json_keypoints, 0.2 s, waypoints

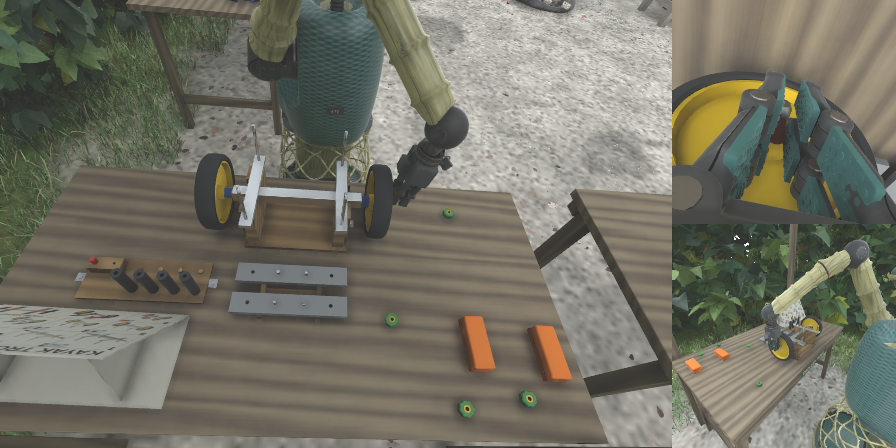R 624 131 138, -2 -19 -98, 99 -11 0, 11. Base. Camera 1142 -130 768, -57 11 -82, 9 99 8
{"arm": {"points": [626.6, 154.1, 256.1, 608.4, 133.1, 138.3, 639.5, 129.7, 138.3]}, "base": [0.0, 0.0, 0.000]}

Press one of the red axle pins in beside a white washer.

{"arm": {"points": [626.7, 154.0, 256.0, 614.2, 132.4, 138.2, 634.1, 130.2, 138.2]}}
